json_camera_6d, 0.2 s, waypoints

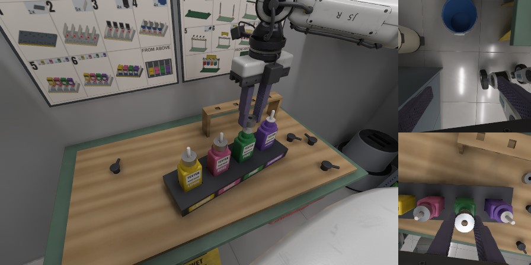R 136 -36 493, 0 75 66, 90 -29 32, 35. L -400 386 181, 0 75 67, 85 -35 40, 128. Base. Head -32 42. Camera 507, 0 -75 -67
{"right": {"position": [0.136, -0.036, 0.493], "rotation": [-0.433, -0.595, 0.677, 0.901, -0.289, 0.323], "gripper": 0.035}, "left": {"position": [-0.400, 0.386, 0.181], "rotation": [-0.530, -0.565, 0.632, 0.848, -0.354, 0.395], "gripper": 0.128}, "base": [0.000, 0.000, 0.000], "head": [-0.559, 0.729]}

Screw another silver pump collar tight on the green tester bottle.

{"right": {"position": [0.136, -0.031, 0.497], "rotation": [-0.433, -0.595, 0.677, 0.902, -0.289, 0.322], "gripper": 0.021}, "left": {"position": [-0.400, 0.386, 0.181], "rotation": [-0.530, -0.565, 0.632, 0.848, -0.354, 0.395], "gripper": 0.128}, "base": [0.000, 0.000, 0.000], "head": [-0.558, 0.729]}
